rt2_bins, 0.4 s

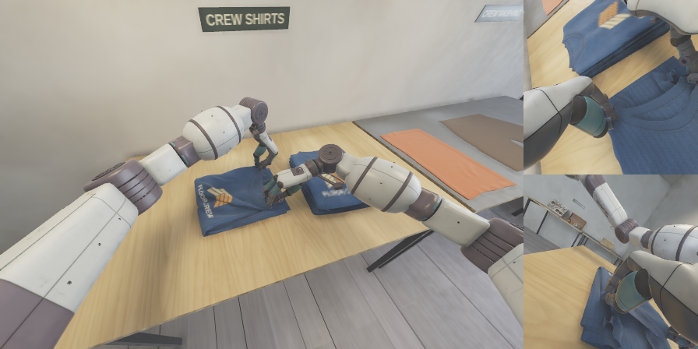R 605 -84 61, -10 50 -86, -17 84 51, 0, tips 22 53 151, 30 72 155, 6 67 153. L 805 -44 59, -7 41 -91, -18 89 42, 0, tips 21 -55 150, 31 -66 154, 6 -67 153. Base. Head -5 45. Camera 219 -7 589, 70 -6 -71, -9 -100 0

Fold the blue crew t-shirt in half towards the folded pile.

0 128 126 126 130 128 128 255 128 128 128 128 128 128 128 128 128 129 121 126 128 128 128 255 128 128 128 128 128 128 128 128 128 128 128 128 128 128
